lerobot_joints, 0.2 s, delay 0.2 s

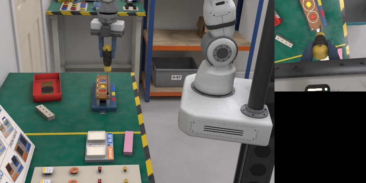R joints -11 7 123 0 50 -82, 448 75 231, 1 -1 -100, -100 -6 -1, 31. Torso joints 500. Base. Camera 135 1241 691, 15 -88 -45, -98 -19 4
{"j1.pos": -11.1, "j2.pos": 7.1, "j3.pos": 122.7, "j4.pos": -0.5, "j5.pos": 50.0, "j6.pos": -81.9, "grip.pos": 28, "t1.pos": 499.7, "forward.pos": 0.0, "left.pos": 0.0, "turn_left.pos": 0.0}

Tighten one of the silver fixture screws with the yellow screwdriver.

{"j1.pos": -10.7, "j2.pos": 7.8, "j3.pos": 122.7, "j4.pos": -0.1, "j5.pos": 49.2, "j6.pos": -26.3, "grip.pos": 0, "t1.pos": 499.2, "forward.pos": 0.0, "left.pos": 0.0, "turn_left.pos": 0.0}
